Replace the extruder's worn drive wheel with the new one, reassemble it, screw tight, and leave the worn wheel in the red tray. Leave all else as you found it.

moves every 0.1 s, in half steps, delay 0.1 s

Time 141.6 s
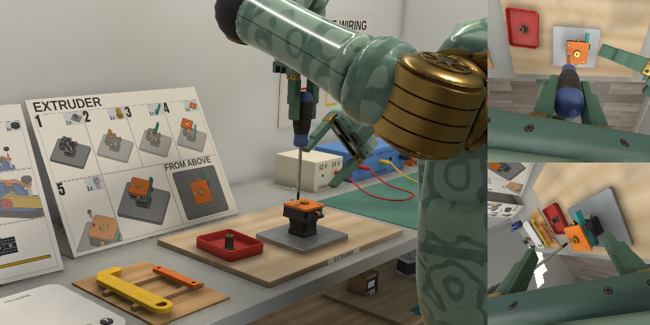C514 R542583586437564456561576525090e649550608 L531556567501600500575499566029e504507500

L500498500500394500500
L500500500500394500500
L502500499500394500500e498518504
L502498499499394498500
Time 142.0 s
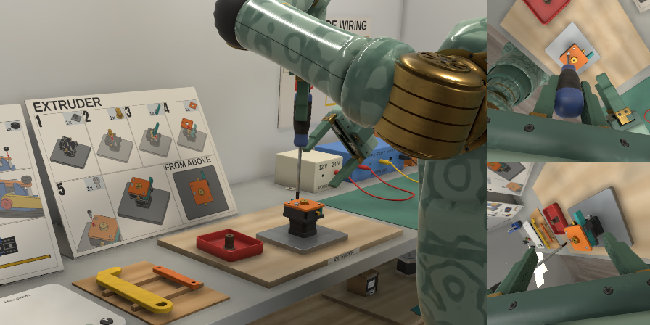C514 R542583586437564456561576525090e649550608 L531556567500600501509500600029e503509500

L502498499500394497500
L500500500500394500500
L499500498500394500500
L499498498500402500500
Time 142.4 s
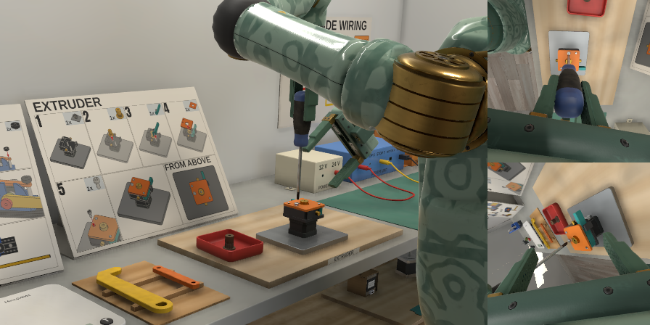C514 R542583586437564456561576525090e649550607 L531556567500600500437500578029e503513501

L499498498502436499500
hold
L502498499500496500500
L502498499
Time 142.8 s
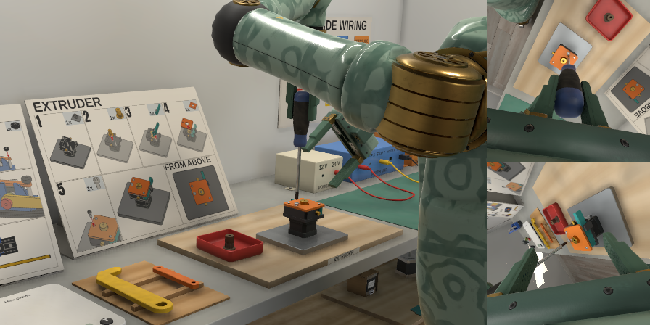C514 R542583586437564456561576525090e649550607 L531556567500600501409499541029e503515501

hold
L502502499
L502506499
L502508499
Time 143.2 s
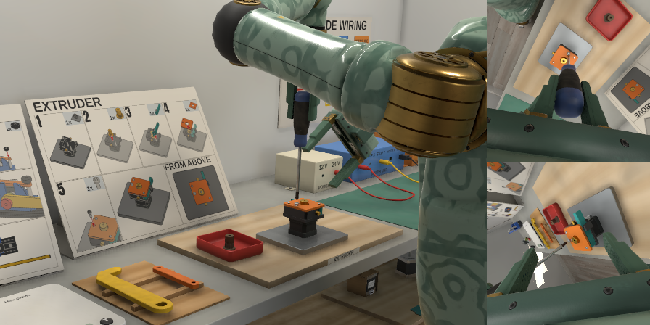C514 R542583586437564456561576525090e649549607 L531556567499600500409499541029e503515502

L500506497
L500504497500506500500
L502504499500518500500
L502504499500550500500
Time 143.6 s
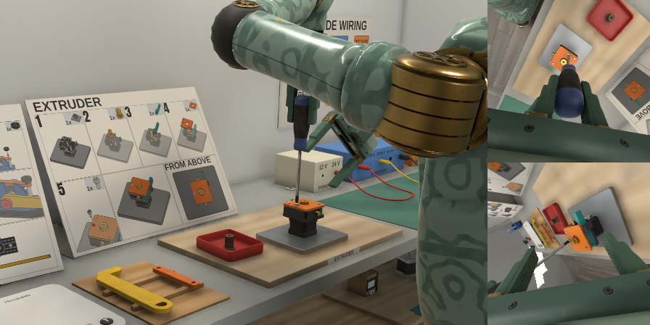C514 R542583586437564456561576525090e649549607 L531558567499600500409499542029e502516502

L502502499500584500500
L502502499500602500500e498494497
L503502500500606500500
L503502500500606500500
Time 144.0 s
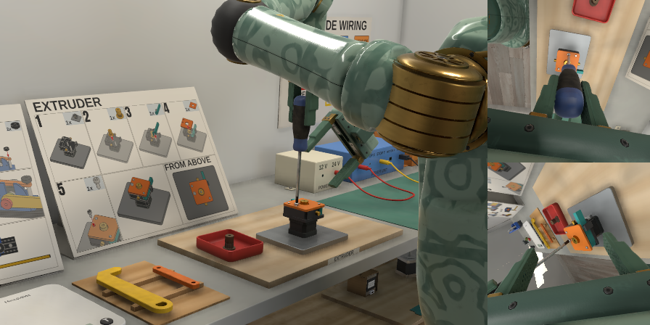C514 R542583586437564456561576525090e649550608 L531558567499600500442499581029e502514501

L503502498500606500500
L503502498500608500500
L502502499500608500500
L503502500499606498500
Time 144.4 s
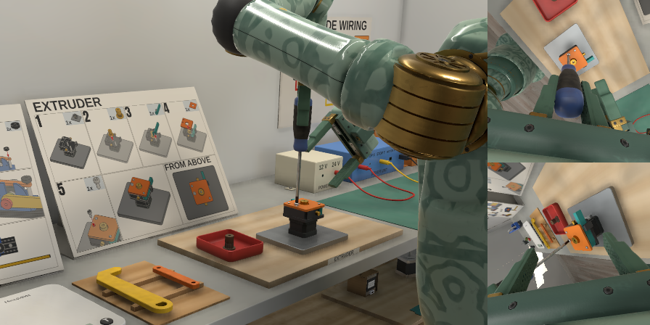C514 R542583586437565456561576525090e649550608 L531558567499600501514499599029e503511500

L503502498499606498500
L503502498500606500500
L503502498500606500500
L502502499499606498500
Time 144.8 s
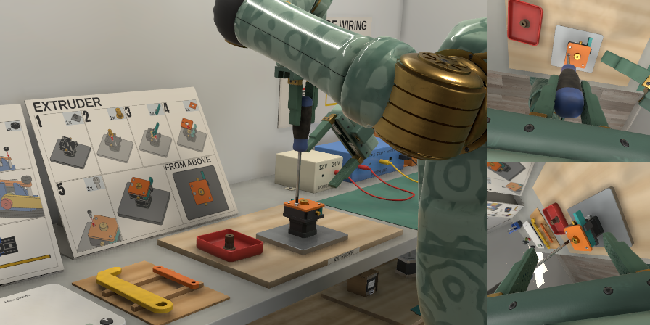C514 R542583586437564456561576525090e649550608 L531558567499600501579500561029e503508500

L502502499497606500500
L503502498497606500500
L503500498499606498500
L503500498499606498500e500500500
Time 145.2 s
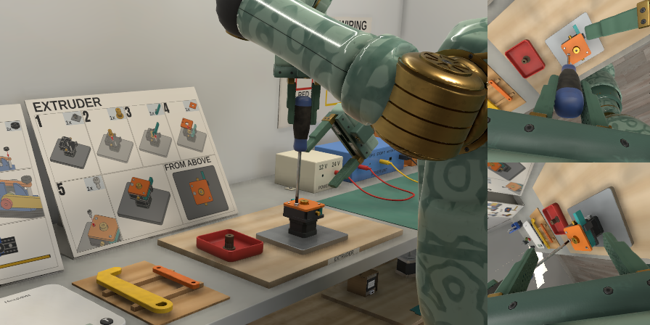C514 R542583586437564456561576525090e649550608 L531558567500600500600500490029e504505499

L502500499497606500500
L502500499497606500500
L500500497499606498500
L502500496500606500500
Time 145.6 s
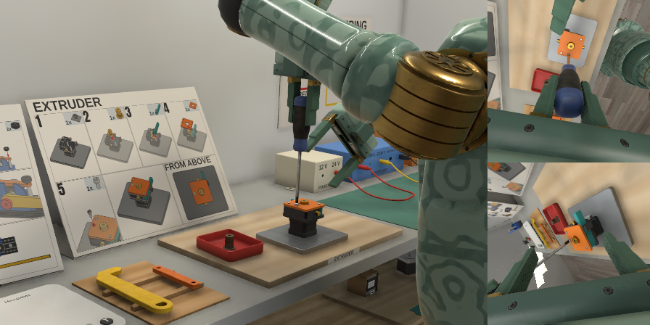C514 R542583586437564456561576525090e649550608 L531558567500600500565500424029e505504499

L500500497498606501500
L502500499498606501500
L502500499497602500500
L502500499498580501500
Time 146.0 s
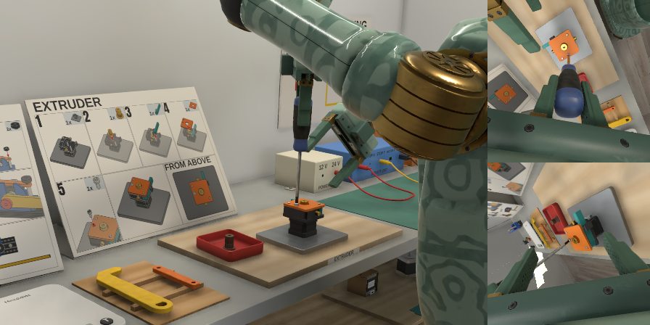C514 R542583586437564456561576525090e649550608 L531558567499600500494500400029e505502499

L502500499499554498500
L502494499499522498500
L500488497499498498500
L500486497500478500500
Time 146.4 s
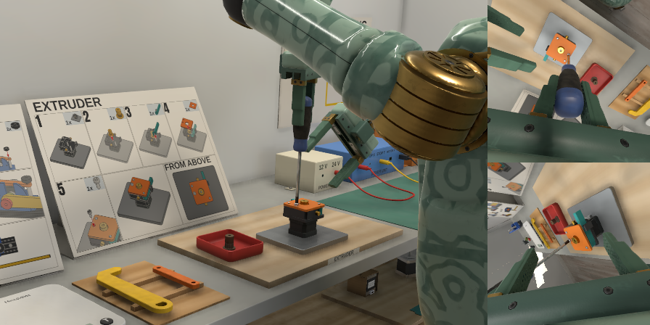C514 R542583586437564456561576525090e649550608 L531558567499600500454500411029e506501499

L500490500500460500500
L500494500500434500500
L502498499500410500500
L500498497502396499500e493510500
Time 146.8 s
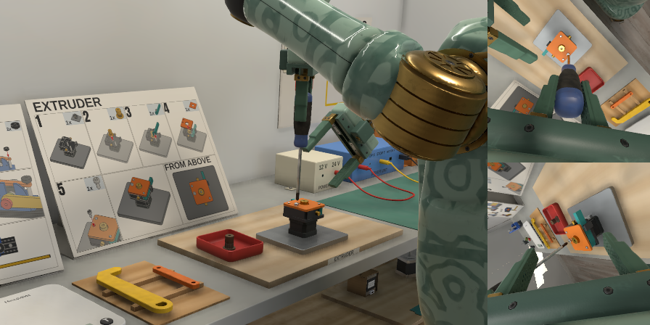C514 R542583586437564456561576525090e649550608 L531556567500600499481499402029e506501499

L500498497502394499500
L499500498500394500500
L502498499500394500500
L502498499500394500500
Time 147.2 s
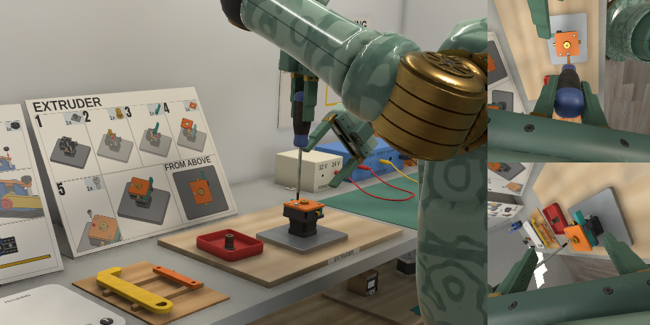C514 R542583586437565456561576525090e649550608 L531556567500600499553499415029e505502499

L502498499502394499500
L500500500502394499500
L500500500500394500500e495516503
L502498499499394498500
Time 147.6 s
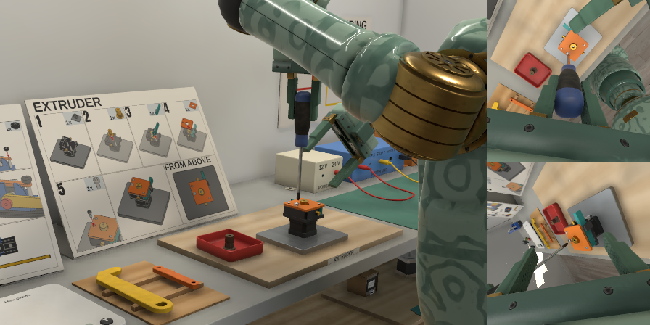C514 R542583586437564456561576525090e649550608 L531556567500600500597500476029e505504499

L502498499500394500500
L502498499500394500500
L502498499502394499500
L500500500502394499500
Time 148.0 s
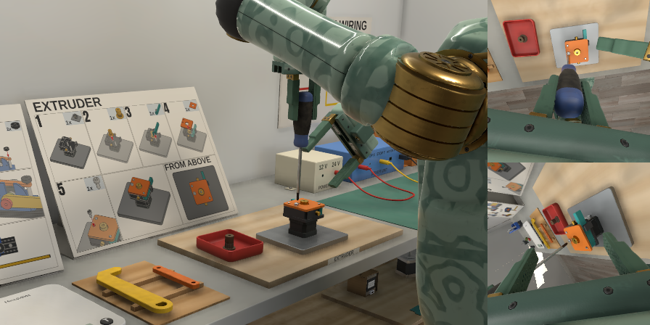C514 R542583586437564456561576525090e649550608 L531556567500600500587500550029e504506500

L500500500499394498500
L502498499499394498500
L502498499500394500500
L500500497500394500500
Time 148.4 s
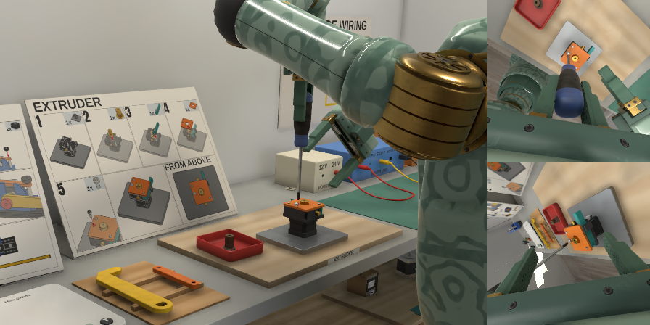C514 R542583586437564456561576525090e649550608 L531556567501600500528499596029e503509500

L502500499499394498500
L500498500499394498500e499520506
L500498500500394500500
L499500498500394500500
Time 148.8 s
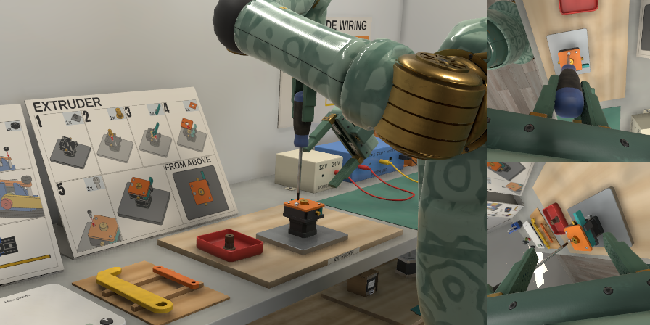C514 R542583586437564456561576525090e649550608 L531556567500600500453500589029e503511501

L499500498500402500500
L502498499500436500500
L502498499500474500500
hold
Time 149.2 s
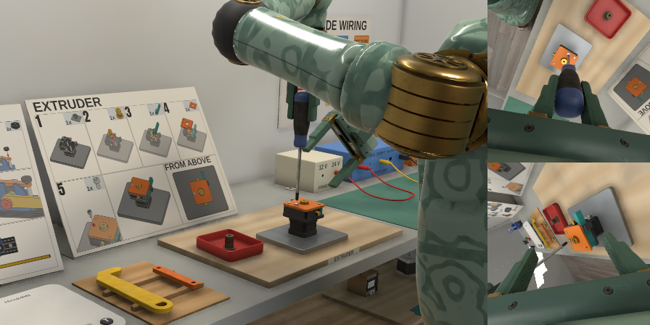C514 R542583586437565456561576525090e649550608 L531556567499600500410499543029e503514502

hold
L500502500
L498506501
L498508501
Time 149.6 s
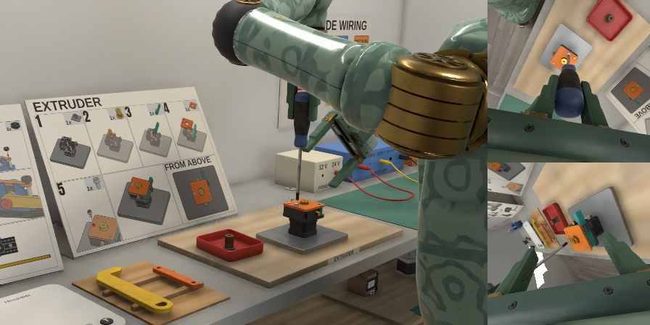C514 R542583586437564456561576525090e649550608 L531557567499600500409500540029e503515502

L500506500
L500506497502506499500
L502506499503516500500
L500504500501550502500
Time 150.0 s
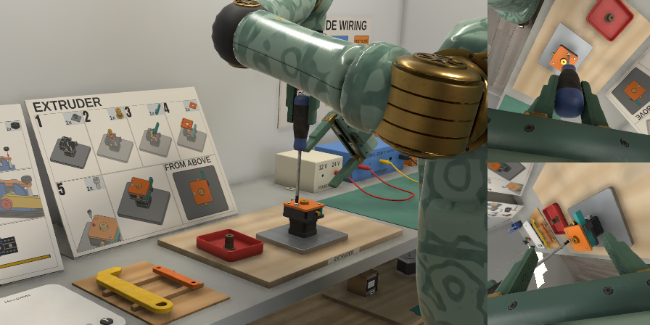C514 R542583586437564456561576525090e649550608 L531558567500600500409500542029e503515502

L501502502500584500500
L501502502500604500500
L502502499501608502500
L502502499501608502500
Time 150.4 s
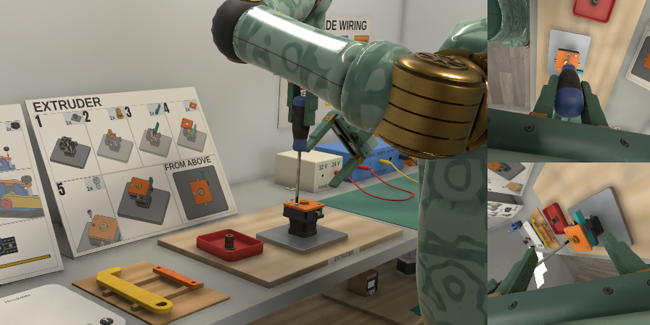C514 R542583586437564456561576525090e649550608 L531558567500600500441500581029e503513501

L503502500501606502500
L503502500500606500500
L503502500500606500500
L502502499500608500500
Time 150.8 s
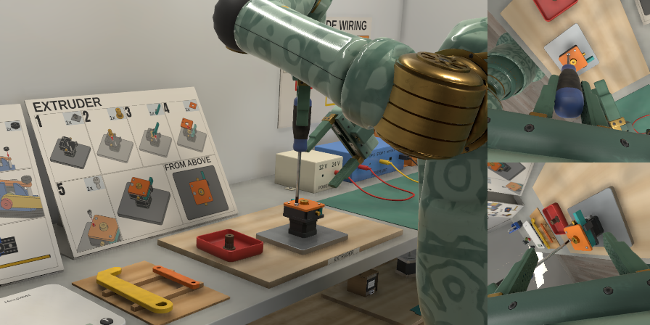C514 R542583586437564456561576525090e649550608 L531558567500600500513500599029e503510500

L502502499500608500500
L502502499500606500500e500500500
L502502499500606500500
L502502499500608500500
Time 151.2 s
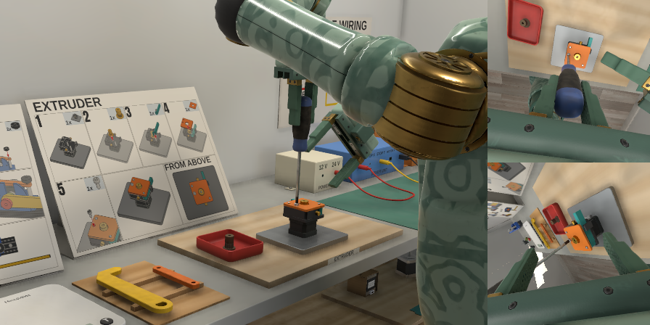C514 R542583586437564456561576525090e649550608 L531558567500600500578500562029e504508500

L502502499500608500500
L503502498500606500500
L502502499500606500500
L502502499500606500500
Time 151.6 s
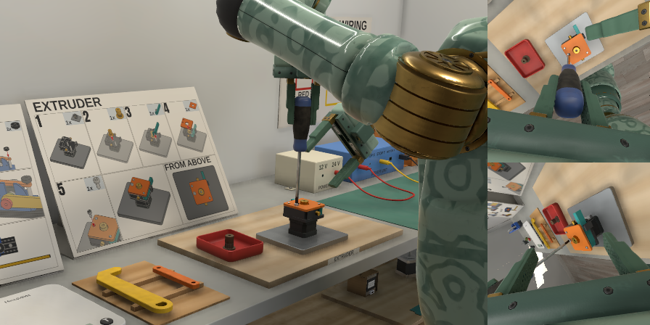C514 R542583586437564456561576525090e649550608 L531558567500600500600500491029e504506500

L502502499500608500500
L502502499498608501500
L502502499498606501500
L502502499498606501500
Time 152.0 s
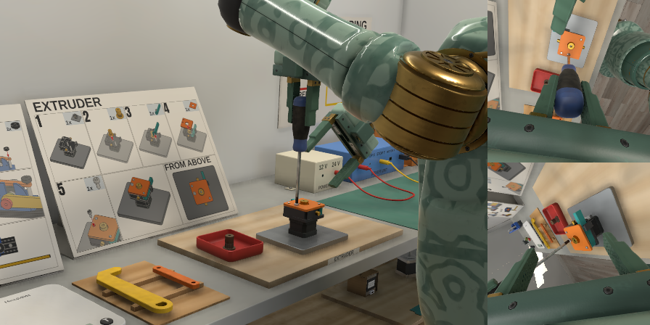C514 R542583586437564456561576525090e649550608 L531559567500600500565500424029e505504499

L502502499500608500500
L500502497500608500500
L500502500498602501500
L500500500498582501500
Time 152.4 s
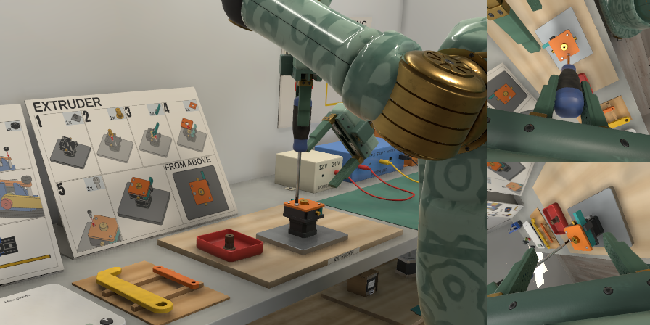C514 R542583586437564456561576525090e649550608 L531559567500600500495500400029e506502499

L502500499498556501500
L500494497500524500500
L500488497500496500500
L500486500500476500500
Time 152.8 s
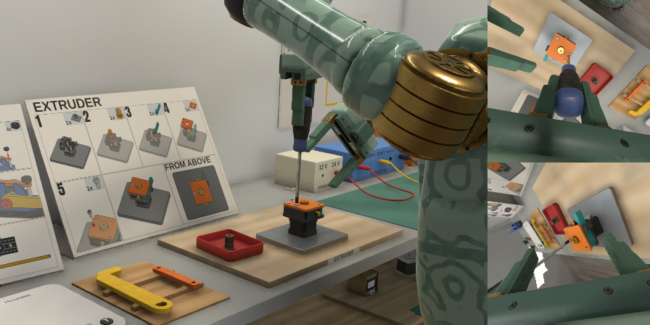C514 R542583586437564456561576525090e649550608 L531558567500600500454499411029e506501499

L502490499500462500500
L502496499500434500500e496510501
L500498497500408500500
L500498500502396499500
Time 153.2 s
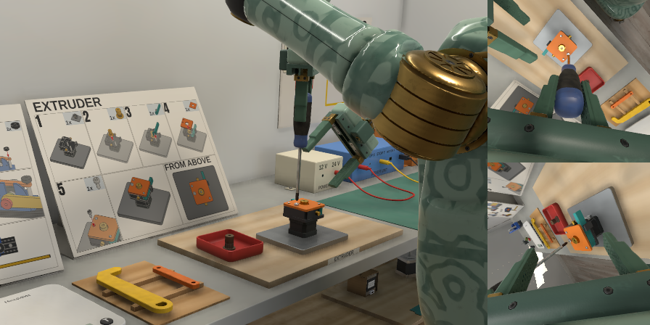C514 R542583586437564456561576525090e649550608 L531557567499600499482499402029e506501499

L500498500502396499500
L502498499502396499500
L500498497500394500500
L500500497499394498500
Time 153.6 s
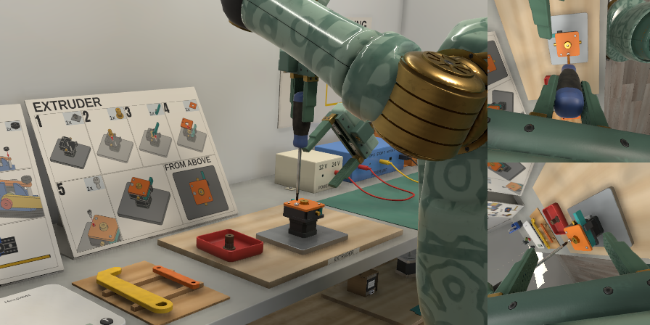C514 R542583586437564456561576525090e649550608 L531557567500600500553500415029e505503499

L502500499499394498500
L502498499500394500500
L502498499500394500500
L502498499502394499500
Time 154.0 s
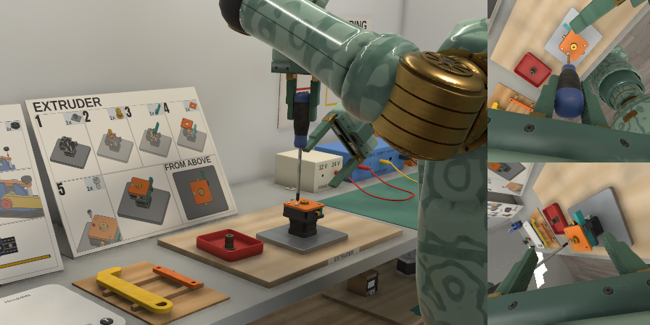C514 R542583586437564456561576525090e649550608 L531557567501600499597499476029e505504499

L500498500502394499500
L500500500500394500500
L502500499500394500500
Re500498500 L502498499500394500500e496516505
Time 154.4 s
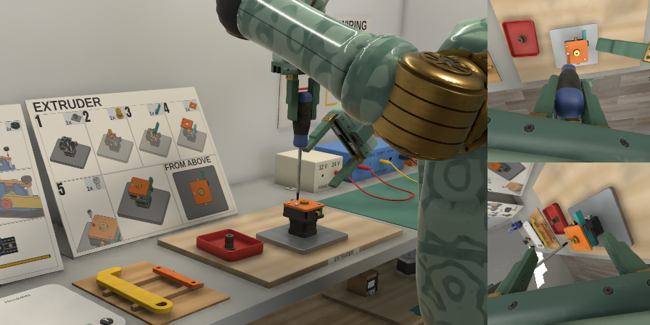C514 R542583586437564456561576525090e649550608 L531557567501600500586499550029e504506499

L502498499499394498500
L500500500499394498500
L500500500500394500500
L502498499500394500500
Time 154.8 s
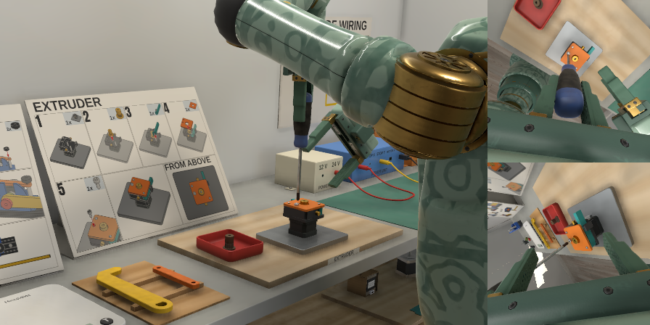C514 R542583586437564456561576525090e649549608 L531557567501600500528500596029e503509500

L502498499500394500500
L499498498500394500500
L499500498502394499500
L502498499500394497500
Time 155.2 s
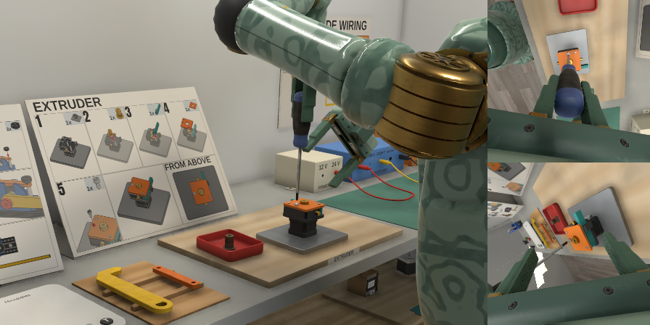C514 R542583586437564456561576525090e649549608 L531557567499600500453499588029e503511501

L502498499499400498500
L500498500500436500500
L500500500500476500500
L500500497500496500500
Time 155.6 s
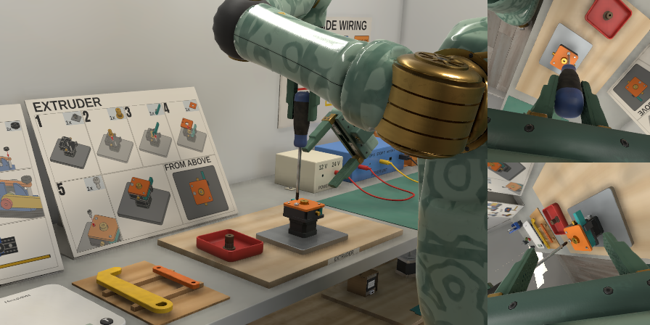C514 R542583586437564456561576525090e649549608 L531557567499600500409499542029e503513501

hold
hold
L500500500
L500504500
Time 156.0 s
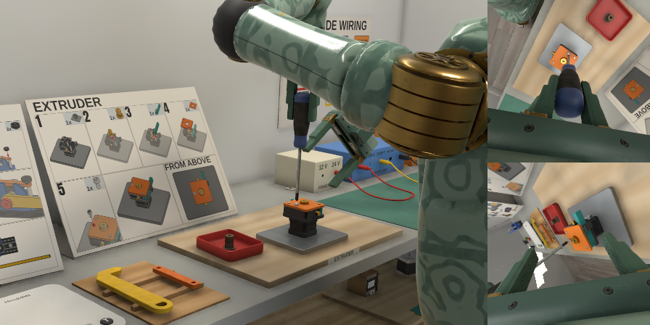C514 R542583586437564456561576525090e649549608 L531557567499600500409499541029e503513501

L502508499
L502508499
L500506497500506500500
L500504500502518499500
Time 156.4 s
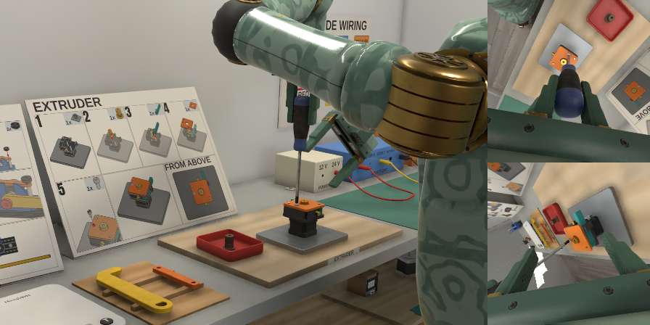C514 R542583586437564456561576525090e649549608 L531558567499600500409500541029e503514501

L500502500502550499500
L502502499501584502500
L503502500501602502500
L503502500501608502500
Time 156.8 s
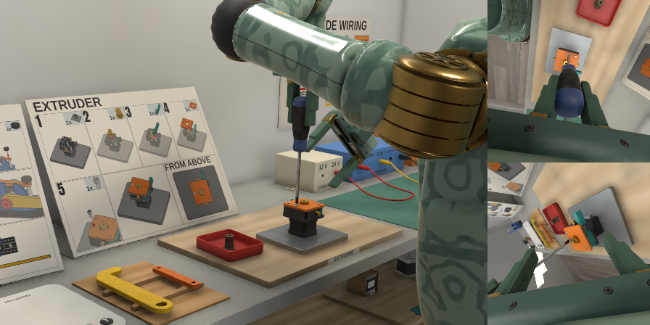C514 R542583586437564456561576525090e649549608 L531559567500600500434499575029e502513501

L503502500500608500500e499494496
L503502500500608500500
L502502499500606500500
L502502499500606500500
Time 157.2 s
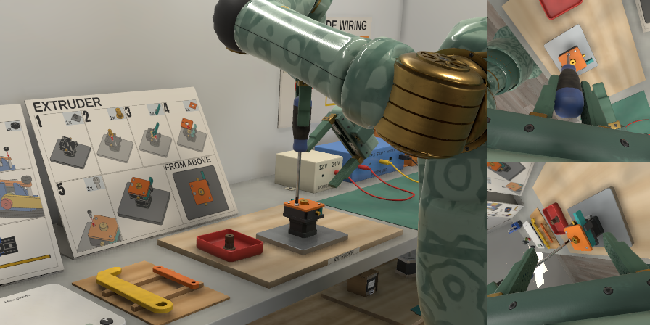C514 R542583586437564456561576525090e649549608 L531559567500600500505500600029e503510500

L502502499500606500500
L502502499500608500500
L502502499500608500500
L502502499500606500500
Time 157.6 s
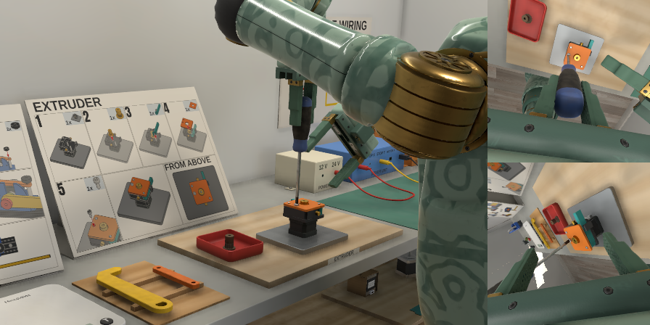C514 R542583586437564456561576525090e649549608 L531559567500600500572500569029e504507500

L502502499500606500500
L503502498500606500500
L502502499500606500500
L502500499500606500500
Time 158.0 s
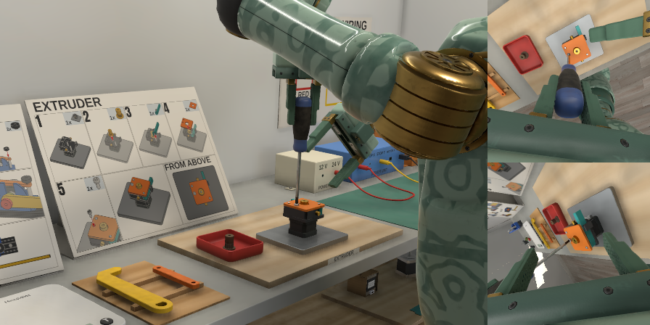C514 R542583586437564456561576525090e649549608 L531559567500600500600500500029e504505499

L502500499500606500500e500500500
L502500499498606501500
L502500499498606501500
L502500499500606500500
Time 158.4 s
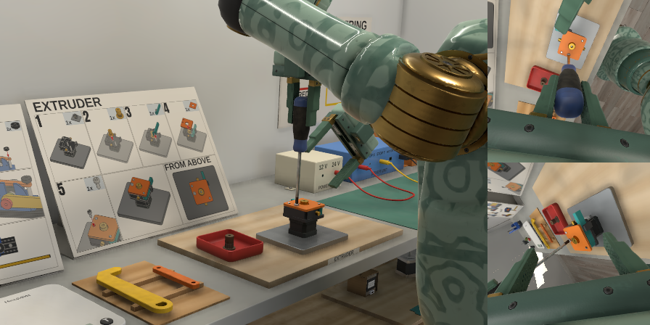C514 R542583586437564456561576525090e649550608 L531559567500600500572500431029e505504499

L500500497500606500500
L500500500498606501500
L500500500498606501500
L500500500498602501500
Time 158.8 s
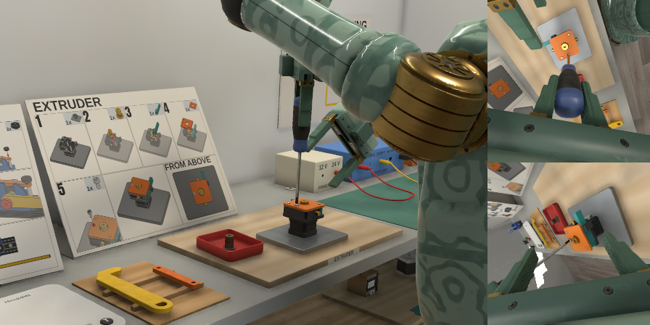C514 R542583586437564456561576525090e649550608 L531559567500600500504500400029e505502499

L499500498500582500500
L502500499500554500500
L502494499
L502488499500498500500
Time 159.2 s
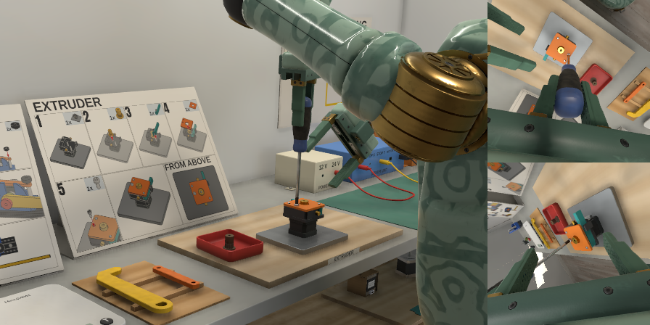C514 R542583586437564456561576525090e649550608 L531559567500600500454500411029e506501499

L499486498500476500500
L499490498500460500500
L500494500500434500500
L502498499500410500500
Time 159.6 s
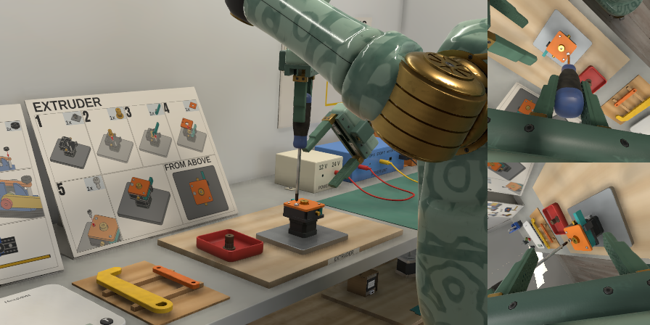C514 R542583586437564456561576525090e649550608 L531557567500600499474499404029e507500499

L502498499502398499500
L502498499502394499500
L502498499502394499500e493512500
L502500499499394498500
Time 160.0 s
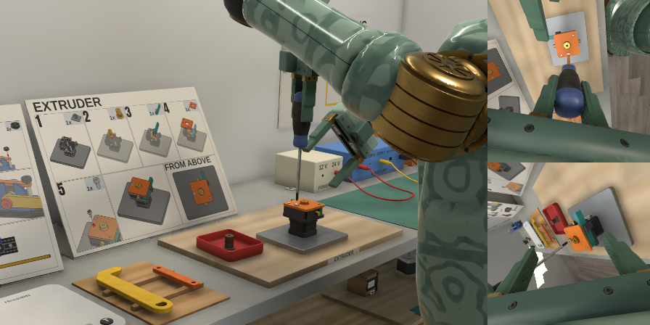C514 R542583586437564456561576525090e649550608 L531557567500600500545500411029e506501499

L499500498499394498500
L500498497500394500500
L502498499500394500500
L502498499500394500500
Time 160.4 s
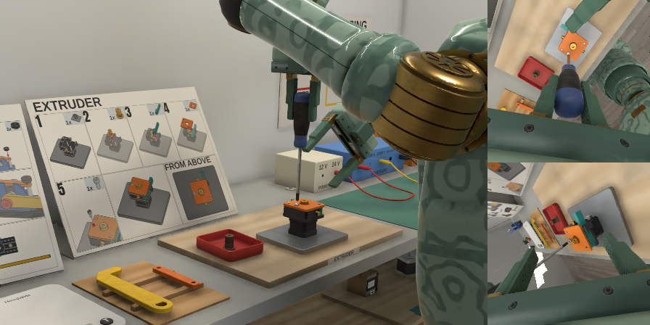C514 R542583586437564456561576525090e649550608 L531557567500600500594499467029e505503499

L502500499500394500500
L502498499500394500500
L502498499502394499500
L500498500502394499500
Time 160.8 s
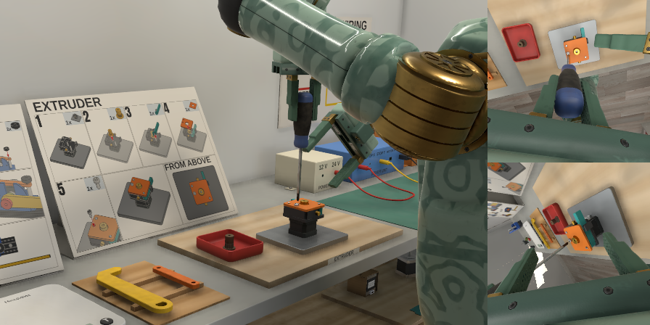C514 R542583586437564456561576525090e649550608 L531557567501600500591500541029e505504499

Re500498500 L500500500500394500500e495518503
L500500500499394498500
L502498499499394498500
L502498499500394500500
